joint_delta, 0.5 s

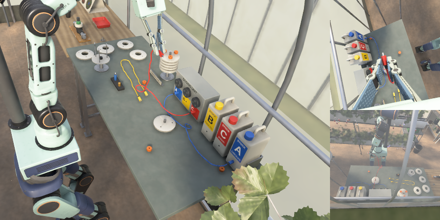R joints -6 1 -1 74 -24 98 94, 437 -77 508, 14 -39 -91, -99 4 -16, 13. Torso joints 365. Base. Camera -19 -807 1015, 43 59 -68, 86 -49 11

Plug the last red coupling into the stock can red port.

R565496439663525248271494 B500500500
